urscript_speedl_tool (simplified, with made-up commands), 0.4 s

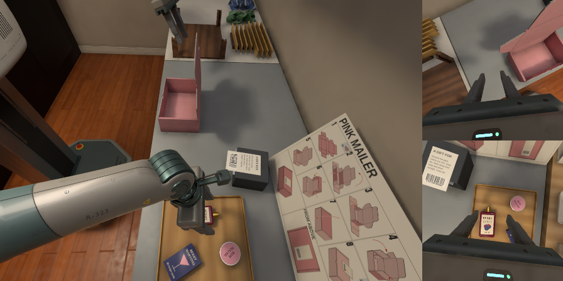R 31 575 160, 32 95 1, 2 0 -100, 83. L -94 458 865, 41 90 -13, -28 -2 -96, 45. Base. Camera 660, 5 81 58, 100 -6 0

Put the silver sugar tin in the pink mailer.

right: speedl(in_tool([0.086, 0.165, 0.057, 0.01, -0.03, 0.02]), a=5)
right: rq_move(91)
left: speedl(in_tool([0.000, 0.001, 0.000, 0.00, 0.00, 0.00]), a=5)
left: rq_move(165)
set_base([0.000, 0.000, 0.000])
